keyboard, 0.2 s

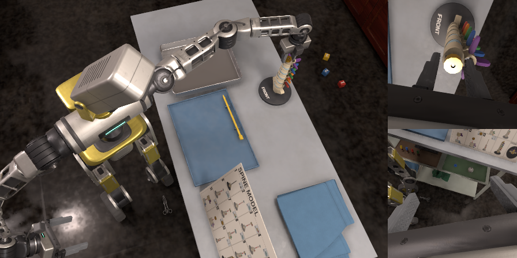R -365 1160 175, 72 60 34, 60 -32 -73, 110. L 411 1208 896, 0 100 0, 94 0 34, 37. Base. Camera 1477, 1 91 42, 100 -1 0

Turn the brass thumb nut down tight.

L> q24
